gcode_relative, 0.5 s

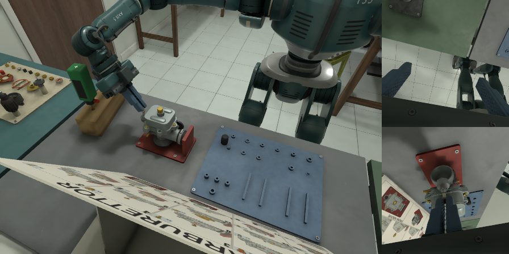R 460 -429 128, 1 57 -82, -100 2 0, 5. L 331 366 307, 0 0 -100, 0 -100 0, 110. Base. Camera 861 -113 563, -63 -25 -73, -37 93 0

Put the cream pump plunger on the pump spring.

T1 G91 G1 X0.1 Y0.0 Z-5.8
